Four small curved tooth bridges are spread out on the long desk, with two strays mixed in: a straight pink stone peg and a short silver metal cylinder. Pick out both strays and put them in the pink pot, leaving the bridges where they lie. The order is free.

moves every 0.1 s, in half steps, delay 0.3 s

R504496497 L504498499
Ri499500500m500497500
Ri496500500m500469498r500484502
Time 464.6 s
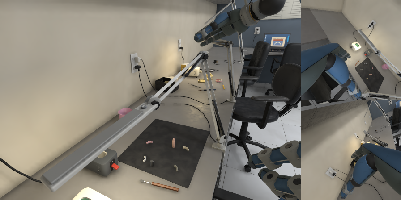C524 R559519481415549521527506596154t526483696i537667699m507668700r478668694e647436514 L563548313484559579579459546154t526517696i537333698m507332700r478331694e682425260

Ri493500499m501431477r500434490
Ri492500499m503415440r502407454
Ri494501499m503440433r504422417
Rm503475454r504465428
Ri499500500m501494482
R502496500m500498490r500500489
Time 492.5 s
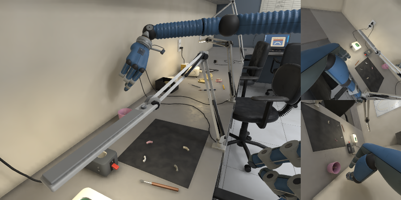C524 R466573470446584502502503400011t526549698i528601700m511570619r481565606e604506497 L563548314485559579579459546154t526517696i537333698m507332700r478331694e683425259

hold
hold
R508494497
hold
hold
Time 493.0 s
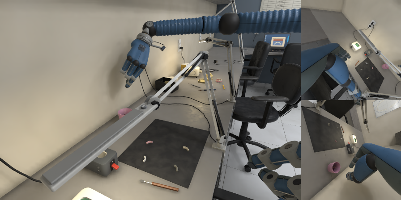C524 R467572470447585502502503400011t526549698i528601700m511570619r481565606e603505496 L563548314485559579579459546154t526517696i537333698m507332700r478331694e683425259

hold
hold
hold
hold
hold
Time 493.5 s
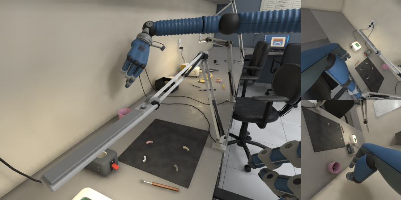C524 R467572470447585502502503400011t526549698i528601700m511570619r481565606e603505496 L563548313485559579579459546154t526517696i537333698m507332700r478331694e683425259

hold
hold
hold
hold
hold
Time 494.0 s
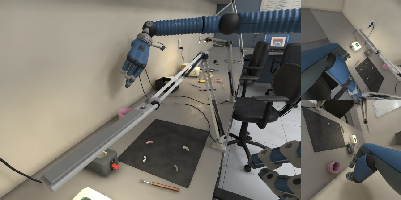C524 R467572470447585502502503400011t526549698i528601700m511570619r481565606e603505496 L563548313485559579579459546154t526517696i537333698m507332700r478331694e683425259

done
